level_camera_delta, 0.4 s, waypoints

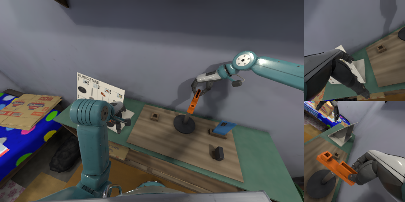R 251 368 409, -3 100 -2, -85 -1 52, 12, tips 14 33 124, 20 60 125, 4 60 125. L -142 404 263, 0 100 0, 3 0 -100, 96, tips 15 12 123, 21 -106 124, 4 -106 125. Base. Camera 640, 0 73 69, 100 0 0

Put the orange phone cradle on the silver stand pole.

R500509500500500500489t504537481i500473488m501488494 L500500500
